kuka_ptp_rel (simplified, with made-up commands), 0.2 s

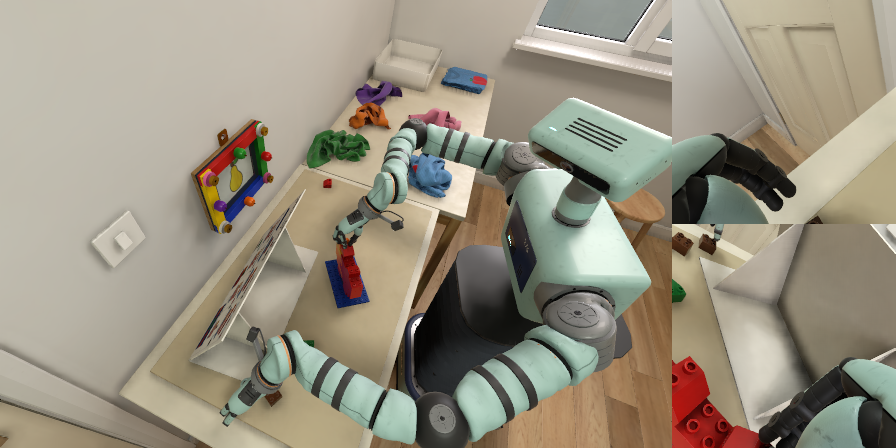R joints 90 45 -64 109 83 -91 87, 538 -16 154, 0 0 -100, 91 41 0, 5, tips 12 30 105, 18 47 107, 2 48 106. L joints 78 55 -66 62 67 -78 130, 727 380 63, 31 -14 -94, -41 -91 0, 41, tips 13 -12 104, 18 -66 105, 3 -66 105. Torso joints 165. Base. Camera 539 528 868, 4 -65 -76, -99 -14 6

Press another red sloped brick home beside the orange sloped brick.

R: PTP_REL {A1 0.31, A2 0.20, A3 0.45, A4 0.34, A5 0.60, A6 0.26, A7 -1.01}
R: GRIP(39.8)
R: SET_thumb({thumb_x 0.3, thumb_y -4.8, thumb_z -0.6})
R: SET_index({index_x -0.7, index_y 6.4, index_z -1.4})
R: SET_middle({middle_x 2.3, middle_y 2.7, middle_z -1.3})
L: PTP_REL {A1 -0.01, A2 -0.12, A3 -0.02, A4 -0.21, A5 -0.03, A6 0.10, A7 -0.11}
L: GRIP(41.4)
